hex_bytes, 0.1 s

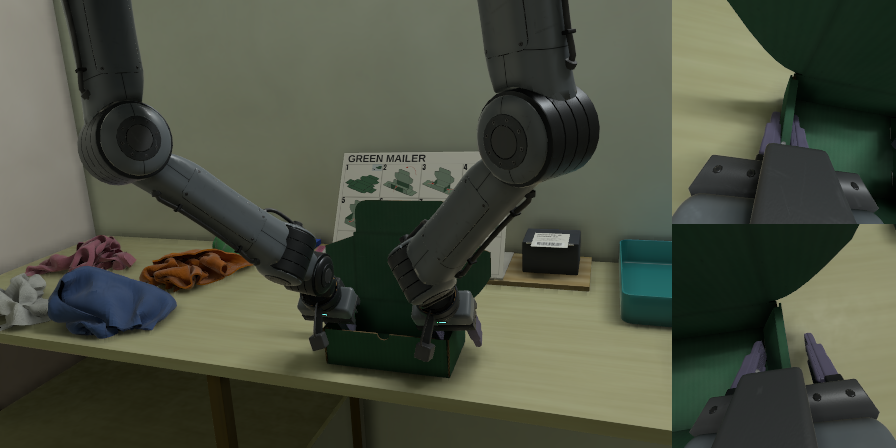R 177 490 1003, 32 76 56, 92 -12 -37, 57. L -21 495 1079, 24 77 59, 93 0 -37, 13. Base. Camera 525, -2 26 97, 100 8 0

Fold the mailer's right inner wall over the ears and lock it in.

8008008007F87FE7F4BF5800800800800800800F47800800800
